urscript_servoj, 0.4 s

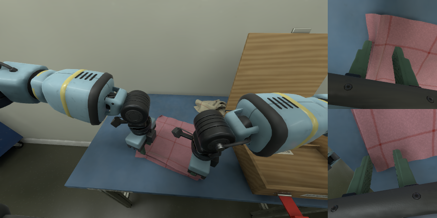R joints 128 29 -103 127 -89 79 26, 366 -88 44, 1 -1 -100, 95 -32 1, 33. L joints 137 28 -112 117 98 -71 -24, 421 98 49, 0 0 -100, 95 -31 0, 33. Torso joints 380. Base. Head 5 42. Camera 207 7 449, 74 6 -67, 9 -100 0
servoj([2.2313, 0.5117, -1.7911, 2.2197, -1.5539, 1.3814, 0.4456]) # right
rq_move(179) # right
servoj([2.3845, 0.4974, -1.9590, 2.0481, 1.7132, -1.2365, -0.4164]) # left
rq_move(178) # left
set_torso([0.380])
set_base([0.000, 0.000, 0.0000])
set_head([0.0860, 0.7319])

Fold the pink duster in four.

servoj([2.2020, 0.5074, -1.8132, 2.2215, -1.5964, 1.3673, 0.4572]) # right
servoj([2.3566, 0.4943, -1.9769, 2.0650, 1.6671, -1.2149, -0.3906]) # left
set_head([0.0843, 0.7316])
